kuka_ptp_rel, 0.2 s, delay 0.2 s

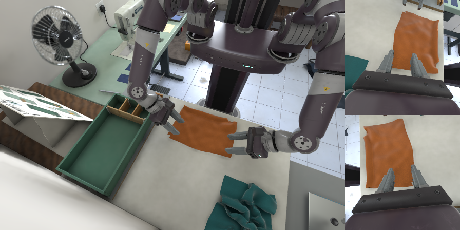R joints 9 49 9 86 -131 -56 -136, 511 -118 62, -2 64 -77, 100 2 -1, 46. L joints 9 30 54 59 -121 -61 -135, 504 93 60, 6 -75 -66, -100 -8 1, 46. Torso joints 695. Base. Camera 814 15 657, -49 -25 -84, -39 92 -4

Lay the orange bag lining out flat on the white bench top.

R: PTP_REL {A1 0.16, A2 2.65, A3 1.03, A4 -1.56, A5 1.13, A6 1.31, A7 -2.16}
L: PTP_REL {A1 -0.08, A2 2.72, A3 0.63, A4 -1.21, A5 0.99, A6 1.25, A7 -1.40}
